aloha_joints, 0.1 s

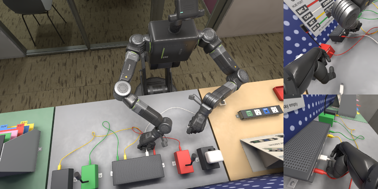R joints 91 26 -102 76 -130 97 -21, 635 -249 854, 46 -4 -89, -11 -99 -1, 5, tips 17 32 106, 18 61 108, 6 43 74, -10 40 66, -21 39 60. L joints 74 32 -67 101 -126 59 -145, 555 21 916, 9 -19 -98, -82 54 -18, 8, tips 17 -31 106, 18 -63 107, 6 -44 74, -10 -40 66, -22 -39 59. Torso joints 241. Base. Camera 747 -310 1851, -44 8 -90, 14 99 2
[1.287, 0.561, -1.173, 1.759, -2.194, 1.038, -2.539, 0.08, 0.017, -0.031, 0.106, 0.018, -0.063, 0.107, 0.006, -0.044, 0.074, -0.010, -0.040, 0.066, -0.022, -0.039, 0.059, 1.597, 0.450, -1.778, 1.322, -2.266, 1.686, -0.372, 0.05, 0.017, 0.032, 0.106, 0.018, 0.061, 0.108, 0.006, 0.043, 0.074, -0.010, 0.040, 0.066, -0.021, 0.039, 0.060, 0.241, 0.000, 0.000, 0.000]

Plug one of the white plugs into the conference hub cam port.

[1.288, 0.562, -1.173, 1.760, -2.195, 1.039, -2.538, 0.08, 0.017, -0.030, 0.106, 0.018, -0.063, 0.108, 0.006, -0.044, 0.074, -0.010, -0.040, 0.065, -0.021, -0.039, 0.059, 1.634, 0.515, -1.774, 1.458, -2.265, 1.725, -0.360, 0.04, 0.017, 0.032, 0.106, 0.018, 0.061, 0.108, 0.006, 0.043, 0.075, -0.010, 0.041, 0.066, -0.021, 0.039, 0.060, 0.241, 0.000, 0.000, 0.000]
